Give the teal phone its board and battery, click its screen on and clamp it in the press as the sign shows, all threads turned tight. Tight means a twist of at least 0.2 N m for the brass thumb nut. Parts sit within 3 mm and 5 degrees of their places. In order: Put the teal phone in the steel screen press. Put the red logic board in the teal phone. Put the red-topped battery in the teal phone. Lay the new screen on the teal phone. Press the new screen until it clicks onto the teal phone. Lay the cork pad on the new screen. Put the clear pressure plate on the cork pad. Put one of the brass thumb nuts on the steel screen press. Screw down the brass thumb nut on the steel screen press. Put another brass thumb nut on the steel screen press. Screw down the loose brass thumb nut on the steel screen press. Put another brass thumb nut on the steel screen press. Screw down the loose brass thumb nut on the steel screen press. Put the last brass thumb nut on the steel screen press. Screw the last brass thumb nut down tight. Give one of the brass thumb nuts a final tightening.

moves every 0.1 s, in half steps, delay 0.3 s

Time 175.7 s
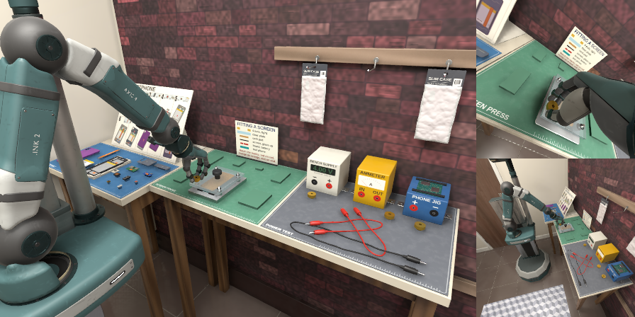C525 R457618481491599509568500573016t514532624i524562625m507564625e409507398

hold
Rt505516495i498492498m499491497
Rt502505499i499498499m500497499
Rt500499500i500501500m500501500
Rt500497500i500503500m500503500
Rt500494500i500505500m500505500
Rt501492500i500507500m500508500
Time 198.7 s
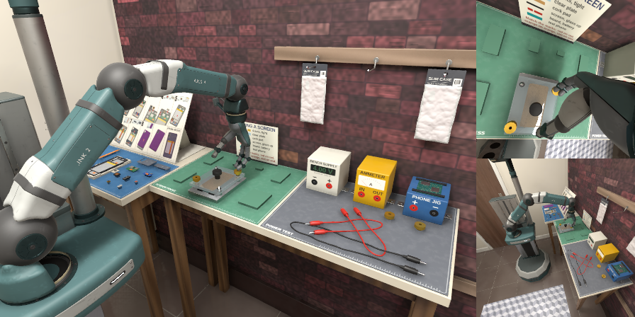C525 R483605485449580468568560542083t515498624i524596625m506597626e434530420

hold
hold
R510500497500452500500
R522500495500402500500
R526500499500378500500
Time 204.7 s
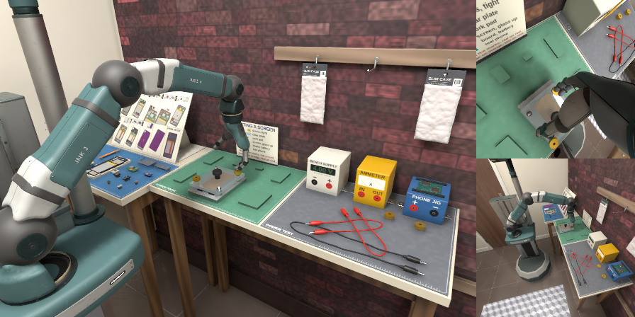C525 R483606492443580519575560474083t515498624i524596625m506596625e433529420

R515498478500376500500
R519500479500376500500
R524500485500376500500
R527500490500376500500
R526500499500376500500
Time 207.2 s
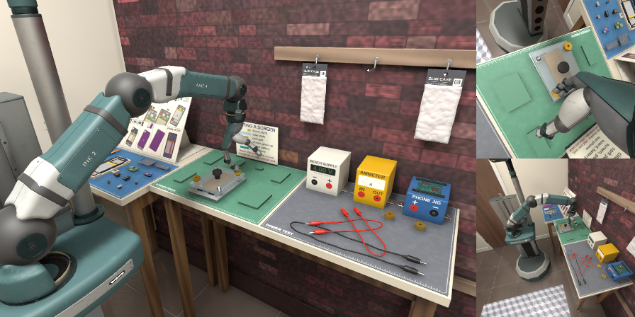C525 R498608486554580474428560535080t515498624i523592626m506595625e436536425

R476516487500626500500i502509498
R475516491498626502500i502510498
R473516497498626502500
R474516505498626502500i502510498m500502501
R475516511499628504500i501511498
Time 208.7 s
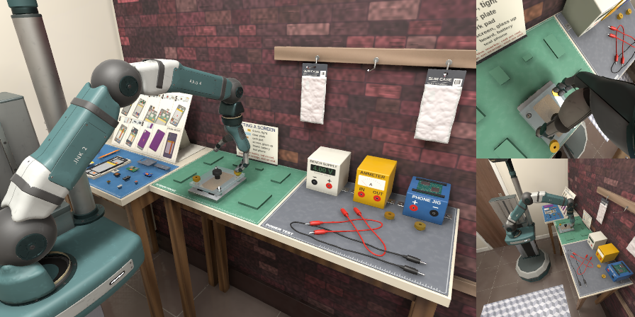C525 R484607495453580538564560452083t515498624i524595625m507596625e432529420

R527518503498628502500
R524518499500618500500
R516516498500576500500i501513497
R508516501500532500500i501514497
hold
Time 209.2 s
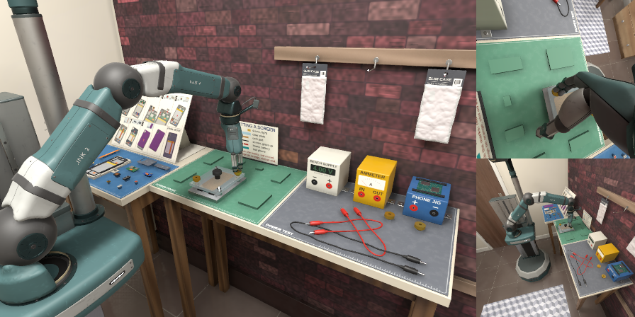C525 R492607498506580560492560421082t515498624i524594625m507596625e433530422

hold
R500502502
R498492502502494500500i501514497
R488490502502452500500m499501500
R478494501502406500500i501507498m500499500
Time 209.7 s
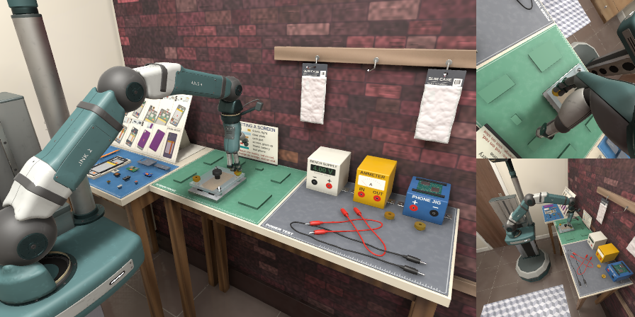C525 R495607497525580554466560427083t515498624i524595625m507597625e433532424

R476498499502382500500i500501500m501498500
R473500496500378500500i499491502
R474500489500378500500i499489503
R478500485500376500500i499491502
R483500480500376500500i500495501
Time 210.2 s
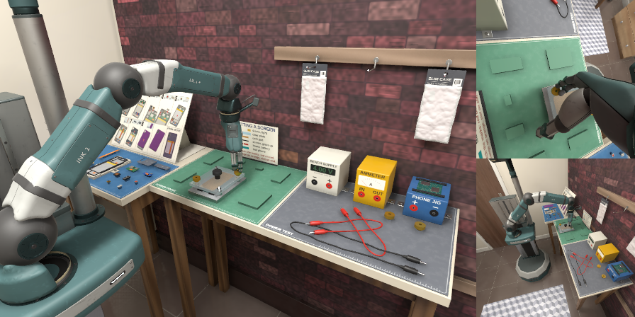C525 R489606498486580558519560422089t515498624i525608623m506597626e432529421

R487500476500376500500i500498500
R490500473500376500500
R496500472500376500500
R504500473500376500500
R510500472500376500500
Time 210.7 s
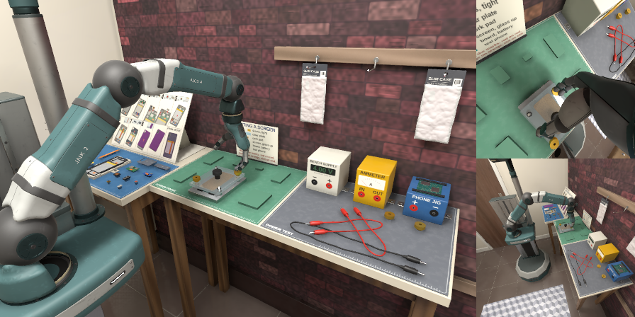C525 R482606491441580513578560482083t515498624i524596625m507596626e433529420

R515500476500376500500
R519500479500376500500
R524500487500376500500
R527500490500376500500
R526500499500376500500
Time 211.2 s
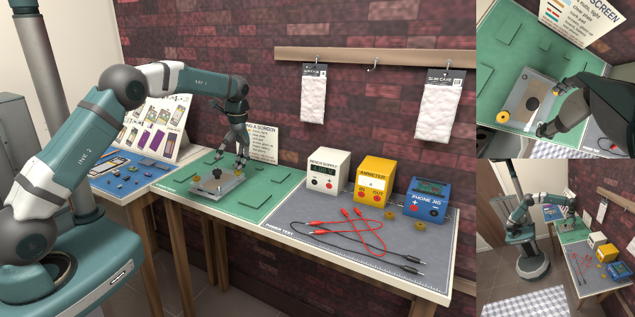C525 R485606483457580458557560556083t515498624i524596625m507596626e435531421

R527498504500376500500
R526500511500376500500
R522502515500376500500
R517500520500376500500
R513498522500376500500
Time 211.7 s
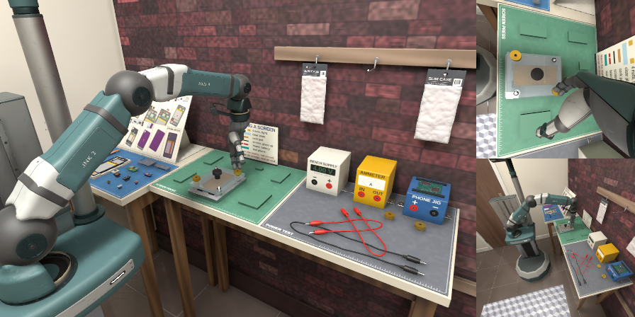C525 R494606481520580443474560576083t515498624i524596625m507596626e437535423

R509500525500376500500
R504500528500376500500
R496500527500376500500
R491502523500384500500
R492514515500426500500
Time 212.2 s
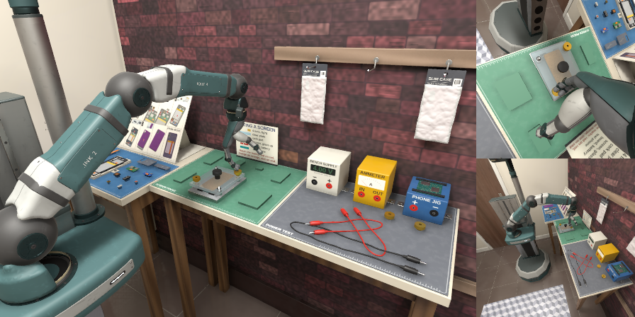C525 R500606488560580493421560510083t515498624i524596625m507596626e436535425

R497524504500480500500
R505520491500544500500
R512516482500594500500
R511514476500620500500m500502500
R506514473502626498500i500506499
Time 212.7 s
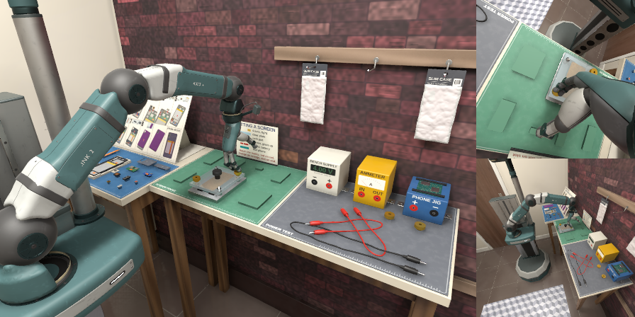C525 R498607495548580536436560452082t515498624i524594625m507595626e434533424

R500514472502628498500m500503500
R494514473500628498500i500507499
R489514475500626500500i501508499m501503500
R485514478500626500500i501509499m501504500
R480514483500626500500i501510499m501504501
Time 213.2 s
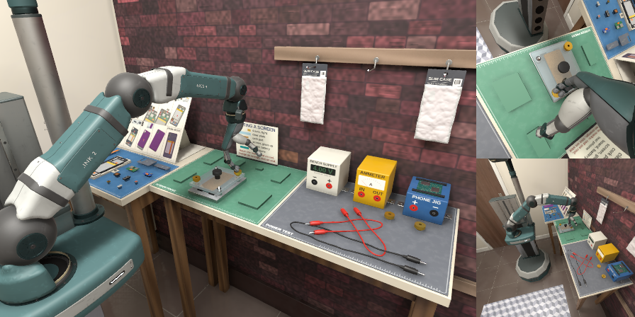C525 R498608487557580480425560526080t515498624i523592626m506594625e436536425

R476514487500628500500
R475516493498626502500i501510498
R474516499498626502500i501511498
R475516507498626502500
R477516511498626502500
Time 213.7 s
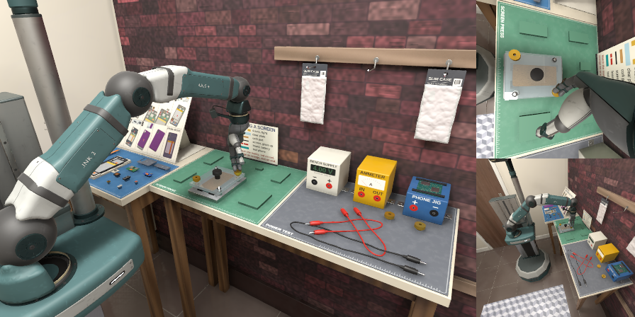C525 R492608481507580441492559580082t515498624i523593626m506596625e436534423

R480516517497628504500i501512497
R485516520497628504500
R491516523497626504500i501513497
R495516523497618504500
R496516517497578504500i501513497
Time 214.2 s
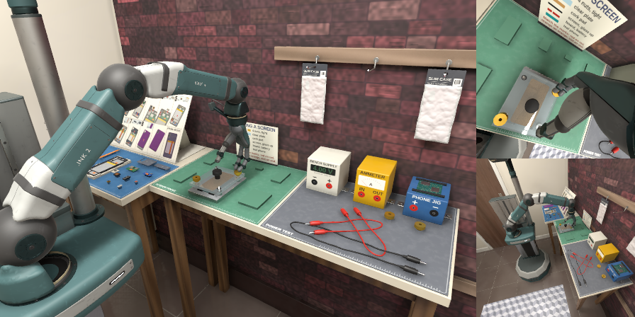C525 R484608485451581469568558544082t515498624i524593626m507596625e435530420

R497516506
R496516501496508503500i501513496
hold
hold
hold
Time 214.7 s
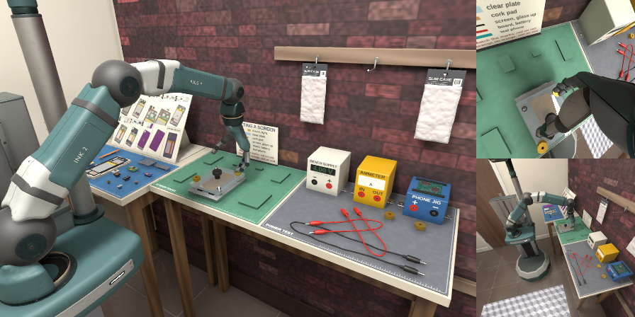C525 R482608491442580514579559484083t515498624i524595626m507596625e433528420

hold
R503516510496550503500i501511498
R509516519497600504500m499503500
R515516522499624504500
R518518518498626502500
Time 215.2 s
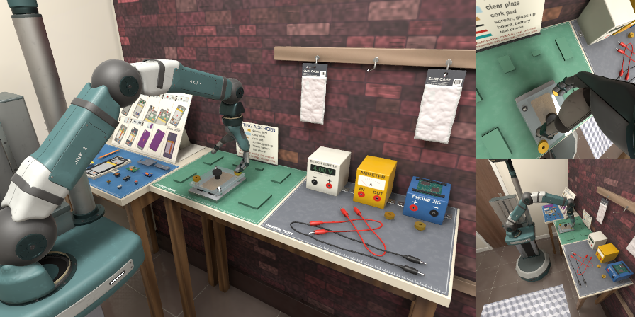C525 R482608491442580514579559484083t515498624i524596624m507596625e433528420

R524518513498628502500
R525518509498628502500
R527518503498628502500
R524514499498618502500m499502500
R516502498498578500500i502514497
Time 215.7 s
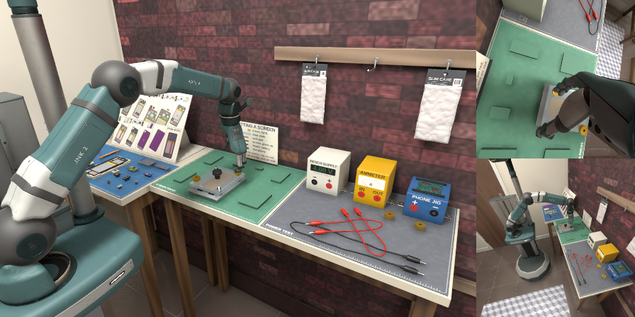C525 R488608498480579557528561426083t515498624i524595625m507596625e432529421

R504490499500524500500
R490490499502458500500i501512497m500500501
R480496501502408500500m501498500
R476498499500384500500i499493502
R473500496500376500500i498489503
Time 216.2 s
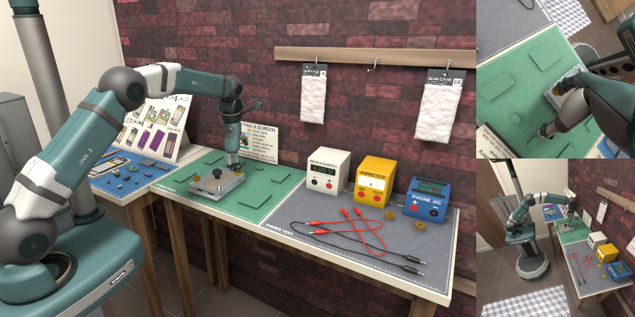C525 R494606498522580556470560425089t515498624i525605623m506598625e433531423

R474500489502376500500i499490502
R476500485500376500500
R481500480500376500500
R487500476500376500500
R492498473500376500500
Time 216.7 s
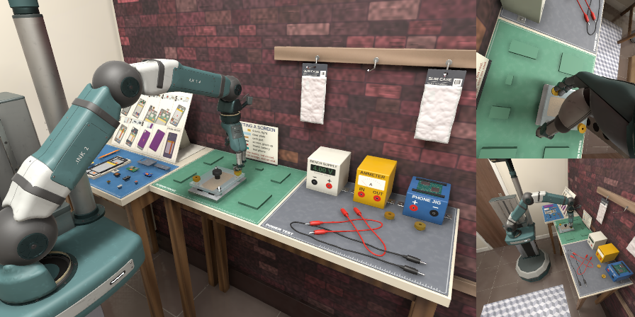C525 R486606497468580551543560433084t515498624i524598625m507596625e432529421

R498500472500376500500
R504500473500376500500
R508500473500376500500
R515500478500376500500
R520502481500376500500
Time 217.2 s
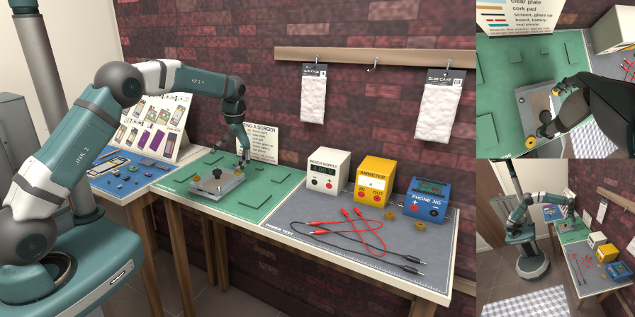C525 R482606487441580487578560518083t515498624i524596625m507596625e434530420

R524500487500376500500
R525498491500378500500
R526500497500376500500
R527500503500376500500
R525500509500376500500
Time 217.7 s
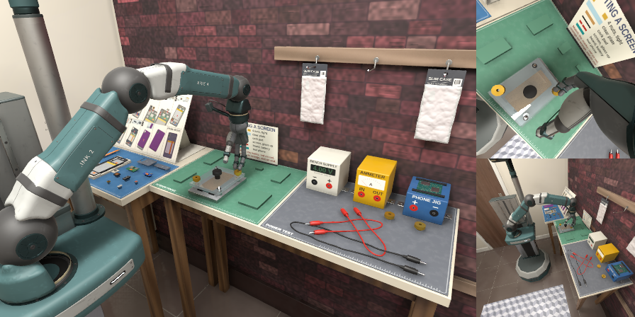C525 R488606481480580443527560575083t515498624i524596625m507596625e436533422

R524500515500376500500
R519500520500376500500
R513500524500376500500
R507500525500376500500
R502500528500376500500
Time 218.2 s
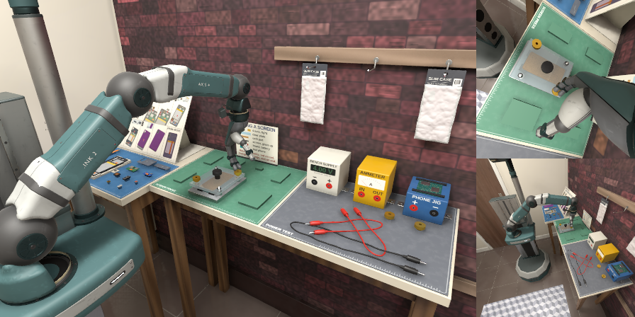C525 R497606483542580457444560557083t515498624i524596625m507596625e436535424

R496498527500376500500
R491502525500384500500
R494512515500426500500
R499522504500480500500
R505518489500546500500
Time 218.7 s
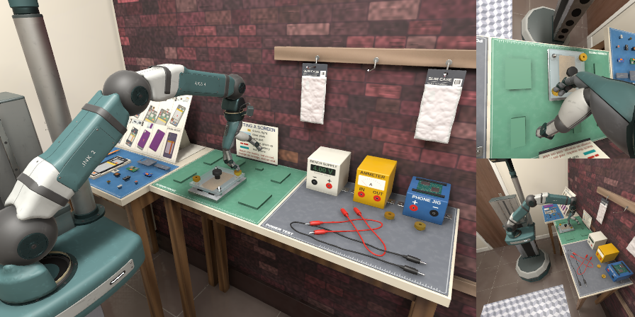C525 R499606493555580525428560466083t515498624i524596625m507596625e434534424

R510514481500596500500
R509512477500620500500i500504500
R504510473500624500500i500505500
R500510472502626498500i500506500m500502501
R494512473502626498500i501507499
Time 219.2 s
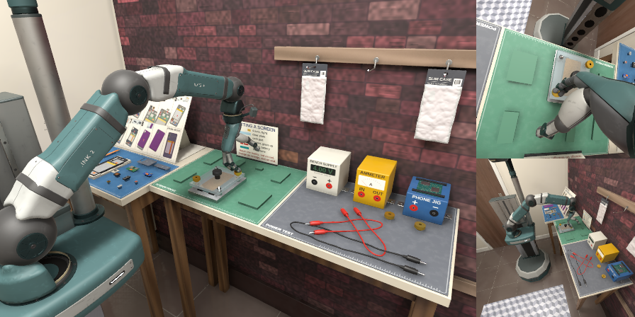C525 R499608492557580519424560474080t515498624i524592625m506595625e435535425

R489512475500626500500i501508499m500502501
R483512480500626500500i501508498
R480512483500628500500i501509498
R478512487500620500500i501510498m500503500
R485512492498578502500
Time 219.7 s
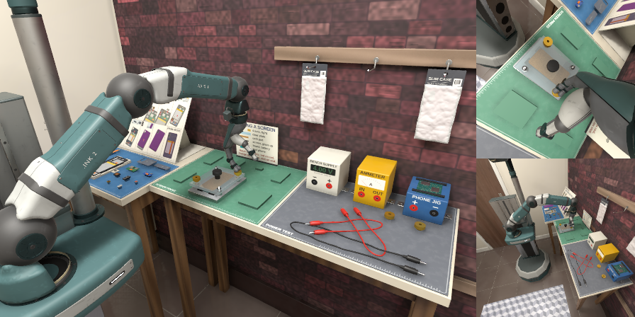C525 R497608483543580458444560556081t515498624i523592626m506595625e437536425

R493512495498532502500i501510498
Rm500502501
Ri501510498
hold
Ri502510498
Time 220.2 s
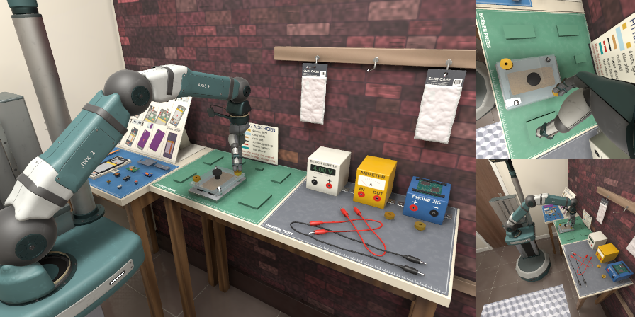C525 R491608481501580441500559580082t515498624i523594626m507596625e436534423

R500514498496510503500i502511498m499502500
R490514499498550502500
R480514503498596502500
R475514509499620504500i501512497
R478514513499626504500i501513497
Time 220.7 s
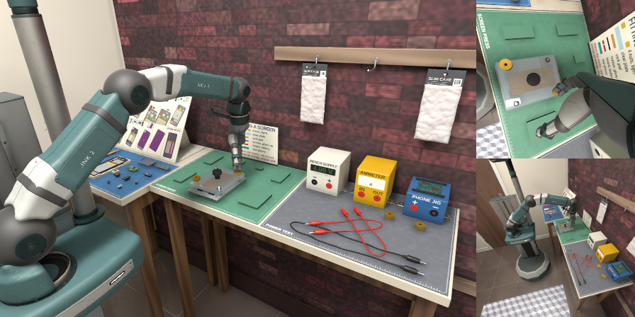C525 R491608481500581441502559581082t515498624i524594626m507596625e436534423

R480512519499628504500m499502501
R485512522499628504500
R491512525497628504500i502513497
R497514527497626504500
R503514526499626504500i502513496m500501500
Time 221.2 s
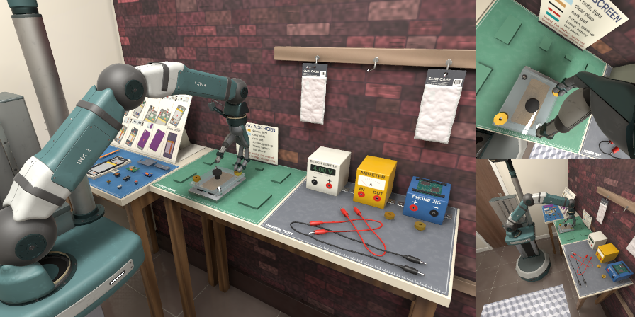C525 R483608485450581469568558544082t515498624i524594626m506596625e434530420

R507514525498626502500i501514496m501501500
R513514524498628502500
R517510520498620502500t500507500i500500499m501494501
R513494510498578502500t500513500i500488500m501488500
R504474503498524502500t500512500i500486501m500488500
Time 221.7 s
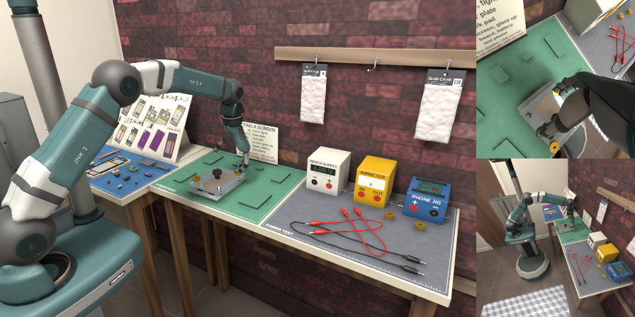C525 R484608495453580538564560452083t515498624i524595625m506596625e432528420

R494466497500468500500t500512500i500485501m500488500
R487476490500428500500t500511500i500487500m500488500
R486488484500408500500t500510500i500495500m500489500
R487492481500404500500t500502500i500495500m500495500
R491496477503404496500t500502500m500497500
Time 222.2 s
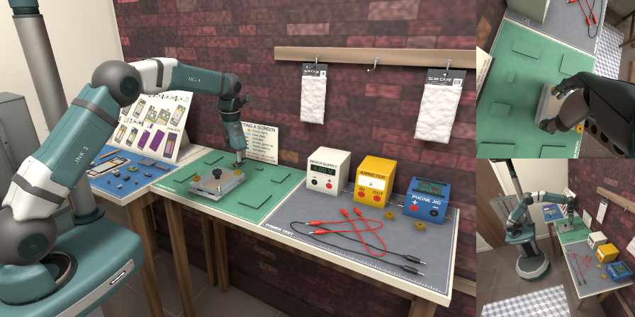C525 R486604497468580551543560433056t515511624i524581626m506583625e432528420

R497500474509404489500i500498500
R505508475517406476500t501510499i499495499m500494499
R511518476520406465500t500503500i500498500m500498500
R514522484518406455500t500500501i500501500m500501500
R515522492515406450500t500497500i500502500
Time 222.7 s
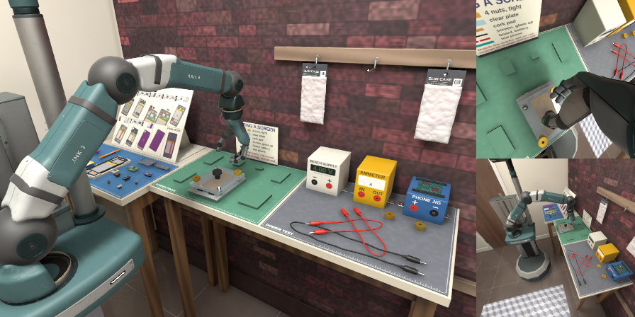C525 R483602490443581512581558490038t515519624i524573626m506572625e431526417

R514522500511406444500
R513520506504408439500
R508518513501410433500
R502518518497418434500
R500522512498448456500
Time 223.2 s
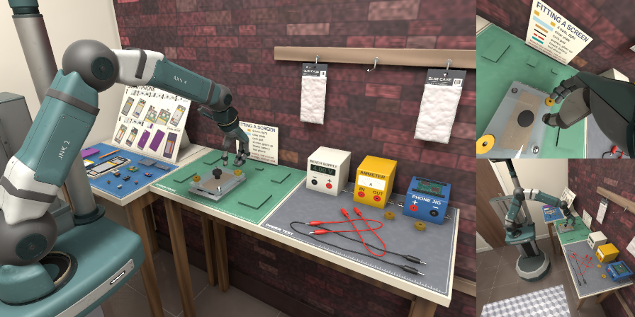C525 R488609487487598488567518572035t515522624i524572625m506572625e424516408

R501528506500480482500
R500528500
R498524500500500500500
R500516500
R500510500t500506500i500495500m500494500
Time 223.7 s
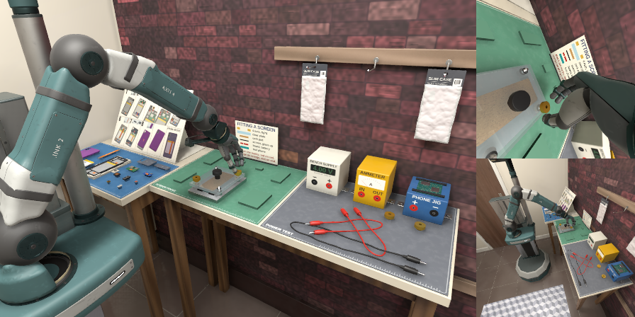C525 R490614489530595491530500596035t515522624i524572625m506572625e422515408

R500504500t500512500i500489500m500488500
Rt500503500i500497500m500498500
Rt501509498i500496499m500496498
Rt502521493i499492497m499491495
Rt503532487i498485495m499485493
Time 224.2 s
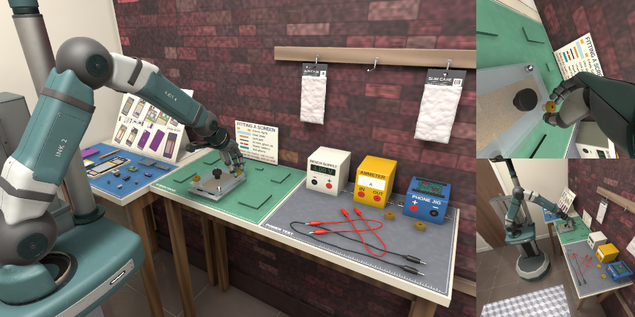C525 R490617490530595491529500596022t515528624i524566625m506565626e423516410

Rt503531487i498485495m499485494
Rt503531487i498485495m500484494
hold
Rt503531486m500484493
R502502500500502502500
R502500500503510508500
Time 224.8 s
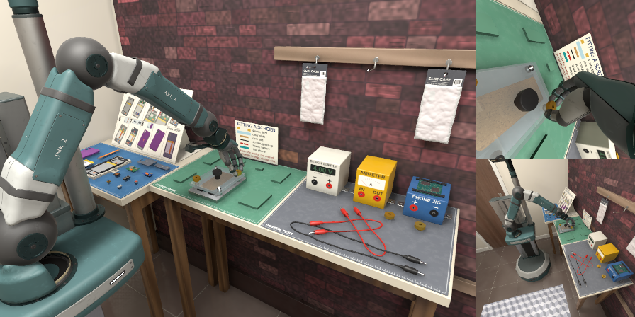C525 R490617489530595491529500596017t516531624i524563624m506564625e423516410

R504500499506518513500t503530487i498487496
R506500499506522517500t502527489i498489496m499486494
R506500499506524517500
R506500499508524515500i498488496m499485494
R504500497508524515500t504524491i498490497m499488495
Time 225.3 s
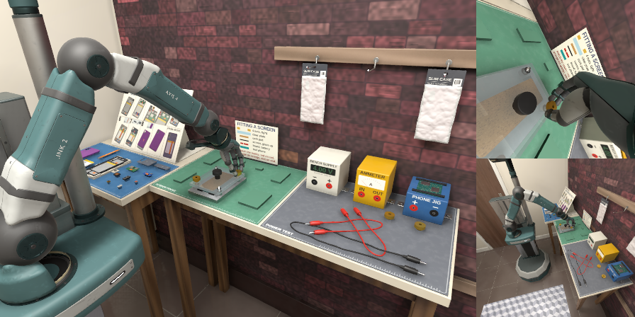C525 R490617490523597491538500593017t515532624i524562624m507564625e423517410

R504500497510524515500t505527489i497488496m499486494
R504500499510524513500t505526489
R504500499505514509500i498489496m500487494
hold
hold
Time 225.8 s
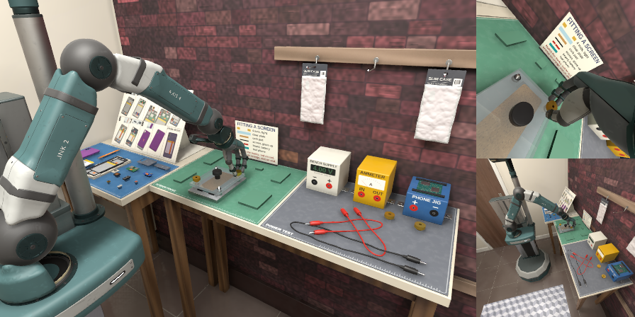C525 R490617489506600496558500581016t513532623i524563624m505564625e425517410

R502500498505510505500t507527489i497489496
R504500497510520511500
R503500496512524513500
R503500496512524513500
R503500496514524512500t508528489i498488496m500486495
